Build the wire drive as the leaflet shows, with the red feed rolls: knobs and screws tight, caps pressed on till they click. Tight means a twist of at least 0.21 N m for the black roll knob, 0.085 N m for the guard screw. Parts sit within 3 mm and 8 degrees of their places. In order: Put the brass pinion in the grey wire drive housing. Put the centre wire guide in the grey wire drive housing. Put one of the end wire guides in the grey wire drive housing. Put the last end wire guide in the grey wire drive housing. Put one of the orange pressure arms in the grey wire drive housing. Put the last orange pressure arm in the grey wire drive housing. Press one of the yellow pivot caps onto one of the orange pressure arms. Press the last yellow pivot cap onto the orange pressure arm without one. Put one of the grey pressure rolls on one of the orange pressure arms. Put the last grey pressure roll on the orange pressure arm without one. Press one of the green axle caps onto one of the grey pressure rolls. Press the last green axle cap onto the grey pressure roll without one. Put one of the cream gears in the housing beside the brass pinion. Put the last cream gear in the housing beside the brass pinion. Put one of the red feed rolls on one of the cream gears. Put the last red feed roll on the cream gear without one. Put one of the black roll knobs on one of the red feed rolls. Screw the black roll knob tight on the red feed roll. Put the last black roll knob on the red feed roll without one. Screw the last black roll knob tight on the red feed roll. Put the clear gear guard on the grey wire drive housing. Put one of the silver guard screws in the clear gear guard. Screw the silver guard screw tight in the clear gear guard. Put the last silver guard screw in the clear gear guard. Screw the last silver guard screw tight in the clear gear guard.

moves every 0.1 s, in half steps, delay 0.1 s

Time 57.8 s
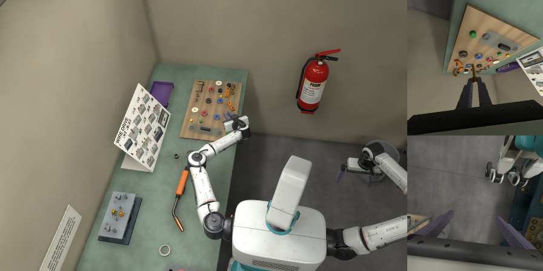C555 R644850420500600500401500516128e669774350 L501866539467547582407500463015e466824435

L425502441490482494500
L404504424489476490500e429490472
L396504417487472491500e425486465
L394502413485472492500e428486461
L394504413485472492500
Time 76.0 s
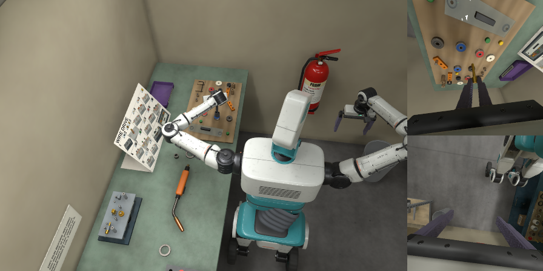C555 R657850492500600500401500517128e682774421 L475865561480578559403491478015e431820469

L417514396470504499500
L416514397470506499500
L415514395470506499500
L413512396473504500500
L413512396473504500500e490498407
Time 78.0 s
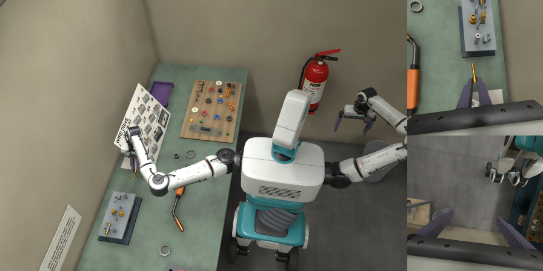C555 R657850492500600500401500517128e682773421 L374875447481594472402484512015e430810404

L435528441485504505500
L462534468491504504500e496510506
L486534489e498516501
L496522502
hold
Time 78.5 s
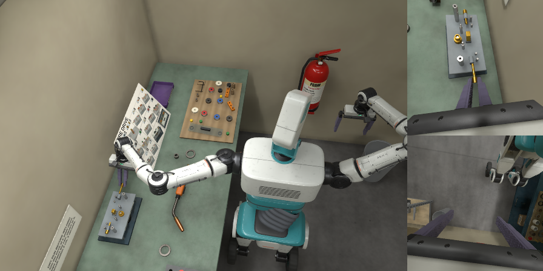C555 R657850492500600500401500517128e682774421 L365882438479591465403483516015e429812405

L501500502
hold
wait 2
L503496501
L504494500
L504496498
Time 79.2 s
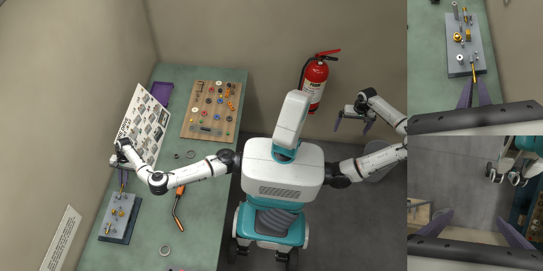C555 R657850492500600500401500517128e681774421 L366882438478591466403483516015e429812405

L501498497
L500500496
L498500492
L498500492
L498500492
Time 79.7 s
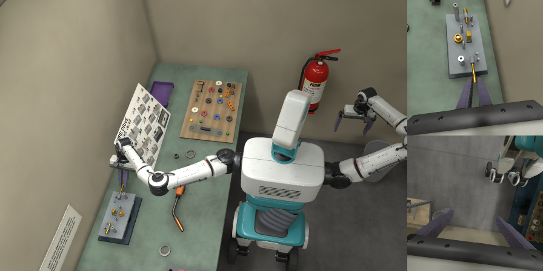C555 R657850492500600500401500517128e681774421 L366882437478591466403483516015e429812404

hold
hold
hold
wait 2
L503498501
hold
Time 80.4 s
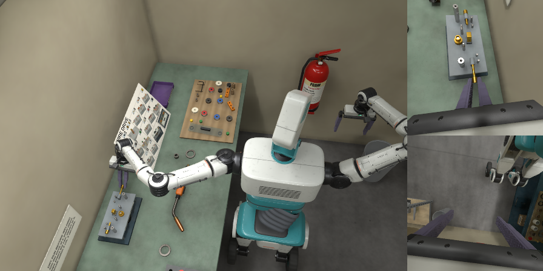C555 R656850492500600500401500517128e681774421 L366882436478591466403483516015e430812403

hold
L500498491
L499498480
L497498472
L496498469
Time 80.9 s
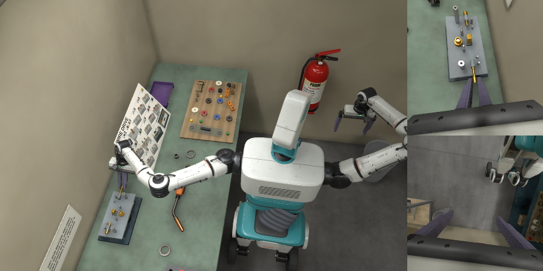C555 R656850492500600500401500517128e681774421 L365882432478591466403483516015e431811401

L497498470
L498498474
L499498480
L500498487
hold
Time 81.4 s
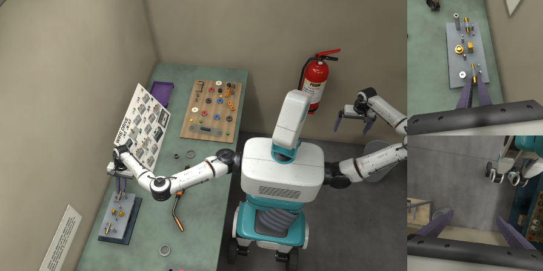C555 R656850492500600500401500517128e681774421 L364882427478592466403483516015e432811398

hold
L501498497499500498519
hold
hold
hold
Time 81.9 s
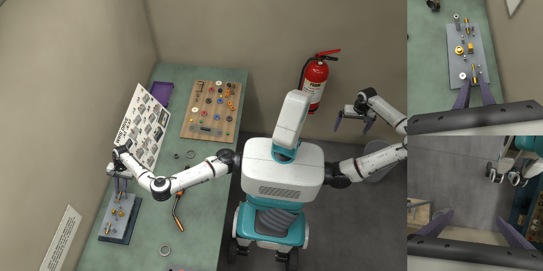C555 R657850492500600500401500517128e681774421 L364882427479592466403483516033e432811398

L503496501
L509474509
L513450518
L515436522
L519436524
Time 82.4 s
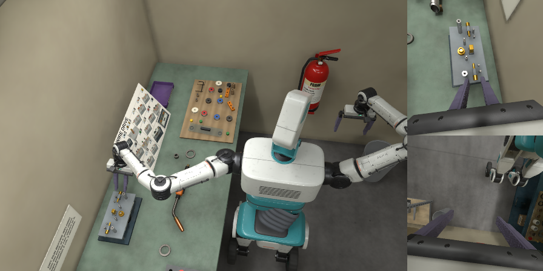C555 R657850492500600500401500517128e681774421 L367872430479592466403483516034e433807398

L539464539502496499500
L562494559504492498500
L582506576505492497500e495490513
L595510585506492495500e494476523
L599510587506490495500e490474534
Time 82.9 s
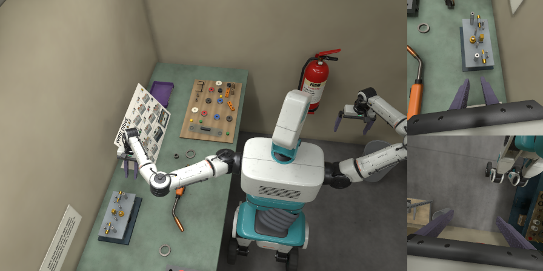C555 R657850492500600500401500517128e681774421 L388868449482593469402484509034e432803402

L598512590508490494500e491468540
L600512589508490494500
L600512589508490494500
L597512593508490494500
L597510593509490496500
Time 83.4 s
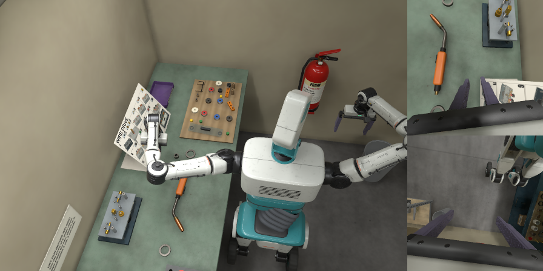C555 R657850492500600500401500517128e681774421 L412871472488596473401487499034e427801415

L597510593507490496500
L596510591506490495500
L594512592509490496500
L594512592509490496500
L594510592507492496500
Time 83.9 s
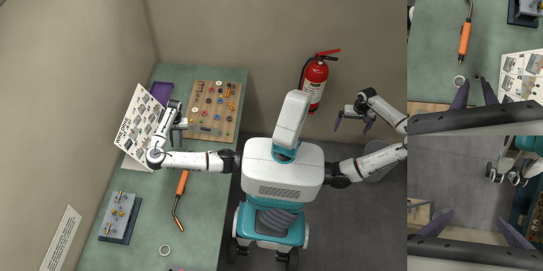C555 R657850492500600500401500517128e681774421 L442874500493598480401491488034e423812440

L593510595507492496500
L593510595510490497500
L592510595510490497500e534546601
L592508595510490497500e546536602
L592510595510492497500e555532598
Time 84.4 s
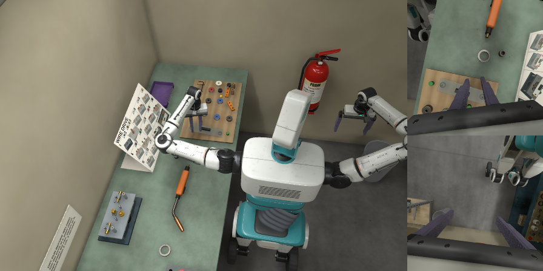C555 R657850492500600500401500517128e681773421 L465876524497599486402494479034e432826470

L591510594508492498500e560520591
L589510594508490498500e563502583
L590510596511490499500
L589510599511490499500
L586510598511492499500
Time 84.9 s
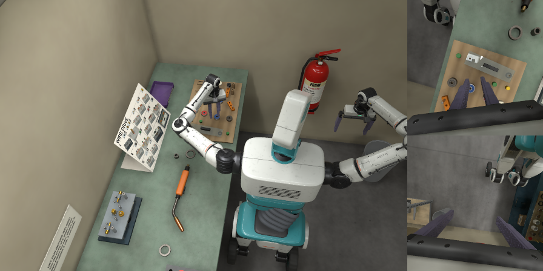C555 R657850492500600500401500517128e681774421 L490879551499600492405497470034e452829494

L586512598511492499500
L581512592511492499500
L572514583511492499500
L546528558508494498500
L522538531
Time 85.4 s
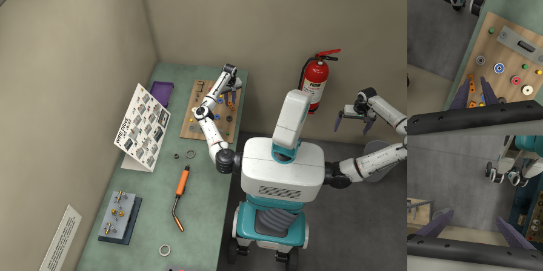C555 R657850492500600500401500517128e681774421 L512885574500600499407500463034e477829508

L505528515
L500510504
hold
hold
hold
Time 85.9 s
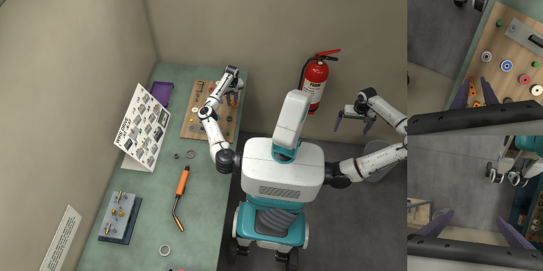C555 R657850492500600500401500517128e682774421 L512887575500600500407500463034e479830508

hold
L505500511500496500500
L511500522500494500500
L513504522501494502500
L511506517501496502500
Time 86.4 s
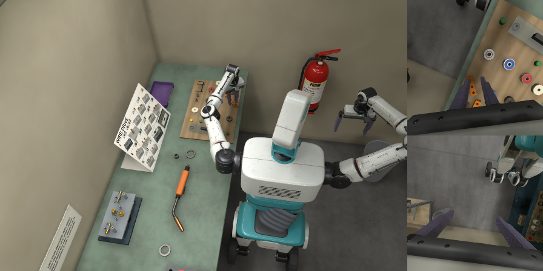C555 R657850492500600500401500517128e682774421 L514887578500600500409500460034e484829510

L504504509500498500500
hold
hold
hold
L507500510500494500500
L512500516500488500500
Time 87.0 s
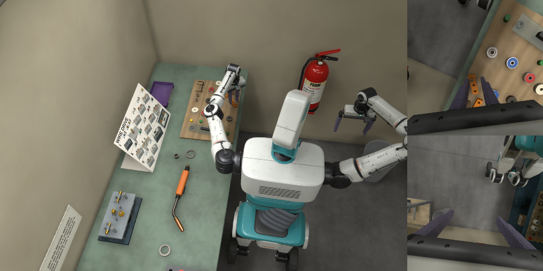C555 R657850492500600500401500517128e682774421 L515888580500600500409500458034e488828511

hold
hold
L498500501
hold
hold
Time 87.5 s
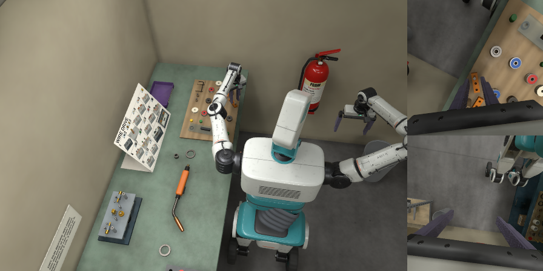C555 R657850492500600500401500517128e681774421 L516888582500600500411500454034e491827511

L502512499
L504524498
L504534500
L503536501
L500534500
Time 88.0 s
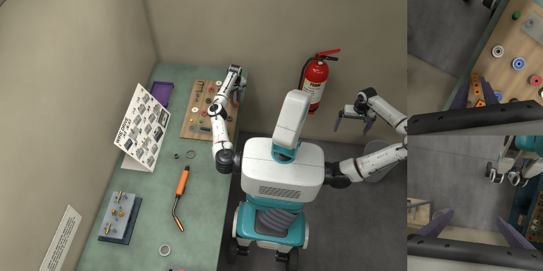C555 R657850492500600500401500517128e682774421 L517895581500600500411500454034e492830511

L498526501
L500514500
L500504500
hold
hold
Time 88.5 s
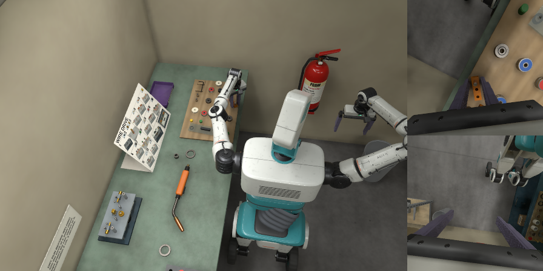C555 R657850492500600500401500517128e682774421 L517898582500600500411500454034e492832511

L500500500500498500467
hold
hold
hold
hold
hold
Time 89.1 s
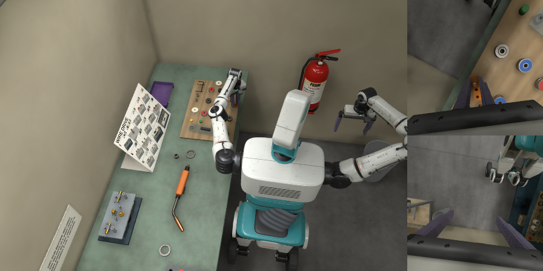C555 R657850492500600500401500517128e682774421 L517898582500600500412500453021e492832511

L496486497
L490462489e468484498
L473454473500504500500
L453466450500506500500
L435478432499508498500
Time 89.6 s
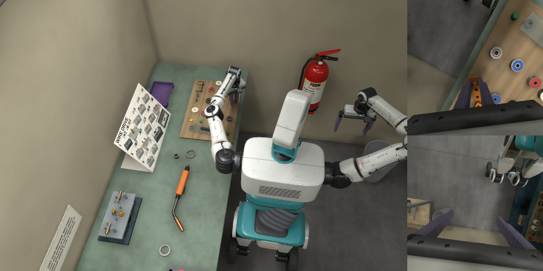C555 R657850492500600500401500517128e682774421 L513891577500600501411500455021e478831508

L422482418497508499500
L417484407497510499500
L413486405497510499500e391496429
L411486406497510499500e401488422
L411486406496510500500e411484414
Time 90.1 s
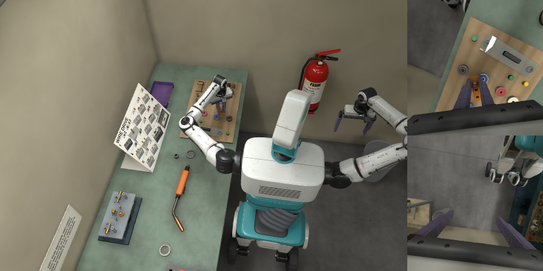C555 R657850492500600500401500517128e682774421 L490886553500600502407501463021e446832489

L413484405496510502500e418474406
L413484405498510501500
L412486407497510499500
L412486407497510499500
L412484407497510499500
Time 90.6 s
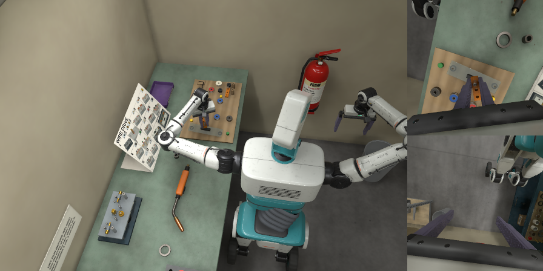C555 R657850492500600500401500517128e682774421 L466882527500600501404500472021e427822459

L414484406498510501500
L414484406500510500500e487444373
L412486407500510500500e500450377
L412484407498510501500e511454383
L412484407498508501500e520464392
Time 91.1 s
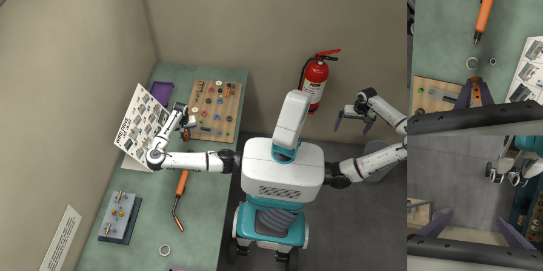C555 R657850492500600500401500517128e682774421 L442878501500600501402500482021e424807424

L412486407498508501500
L413486409498510501500
L415484408498510501500
L414484406498510501500
L412484407498510501500e532502438
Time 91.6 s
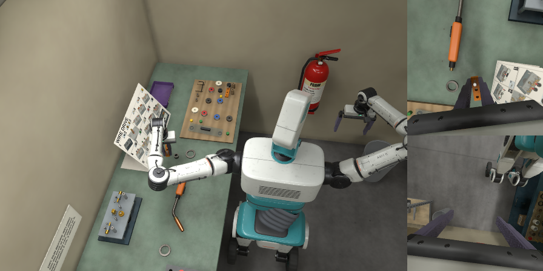C555 R657850492500600500401500517128e682774421 L418874475500600500400500491021e433801399

L413486409501510502500
L415486408499510503500
L414484406498510501500
L412484407498510501500
L413486409499510503500
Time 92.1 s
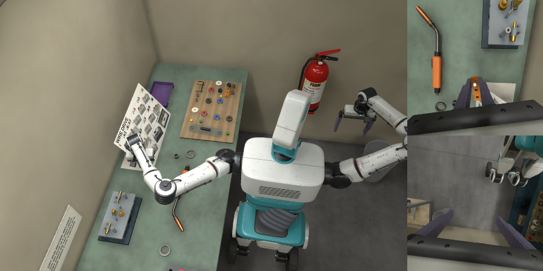C555 R657850492500600500401500517128e682774421 L393870449501600501400501500021e440803389

L412486407499510503500
L412484407499510503500
L413484409499510503500
L414486411497510504500
L420500419496510502500
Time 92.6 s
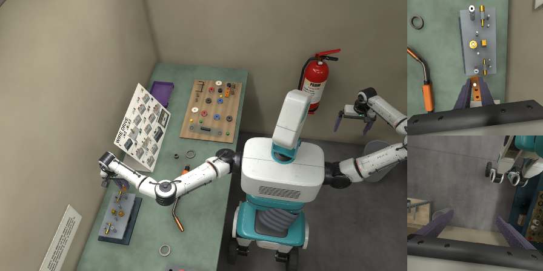C555 R657850492500600500401500517128e682774421 L369866422501600501400501510021e437804392

L436532438496508502500
L457558459497506504500
L477554480
L492536497
L499518503
